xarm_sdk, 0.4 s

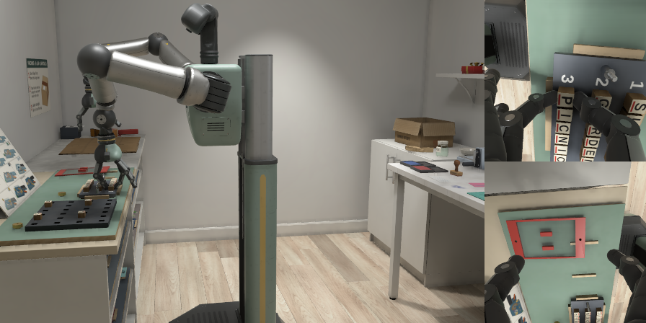R 511 -411 202, -1 -1 -100, -100 -1 1, 100, tips 0 -59 145, 23 101 130, 0 58 147, -23 102 129. L 407 35 50, -5 1 -100, 100 0 -5, 13, tips 0 17 144, 23 -81 144, 0 -14 146, -23 -78 145. Base. Camera 216 1772 454, -15 -97 -19, -99 16 0
right.set_servo_cartesian([511.5, -411.0, 201.8, 179.7, -0.3, -89.4])
right.set_gripper_position(673)
right.move_thumb(0.0, -59.4, 145.4)
right.move_index(23.0, 101.3, 130.4)
right.move_middle(0.0, 58.2, 146.6)
right.move_ring(-23.0, 102.2, 129.3)
left.set_servo_cartesian([406.6, 34.7, 50.4, -177.2, -0.7, 90.0])
left.set_gripper_position(88)
left.move_thumb(0.0, 16.5, 144.3)
left.move_index(23.0, -80.8, 144.2)
left.move_middle(0.0, -14.2, 145.9)
left.move_ring(-23.0, -78.1, 145.3)
base.move(0.0, 0.0, 0.0)

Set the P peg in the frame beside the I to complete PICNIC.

right.set_servo_cartesian([518.9, -405.0, 190.4, 179.6, -0.7, -98.8])
right.set_gripper_position(587)
right.move_thumb(0.0, -50.6, 145.4)
right.move_index(23.0, 103.2, 129.2)
right.move_middle(0.0, 51.0, 146.6)
right.move_ring(-23.0, 102.3, 129.2)
left.set_servo_cartesian([406.6, 34.6, 50.9, -177.1, -0.7, 90.0])
left.set_gripper_position(0)
left.move_thumb(0.0, 15.5, 143.8)
left.move_index(23.0, -80.5, 144.3)
left.move_middle(0.0, -12.2, 145.5)
left.move_ring(-23.0, -77.9, 145.4)
base.move(0.0, -0.1, 0.0)
